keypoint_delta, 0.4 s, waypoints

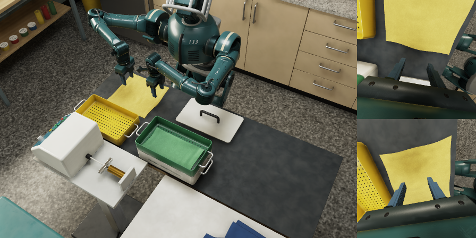R -345 1309 1354, 0 100 0, 51 0 86, 56. L -179 1309 1258, 0 100 0, 52 0 86, 56. Base. Camera 1420, -4 77 63, 100 6 0

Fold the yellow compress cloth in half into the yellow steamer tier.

R501500500499499500499499500 L501500500499500500499500500 B498467500
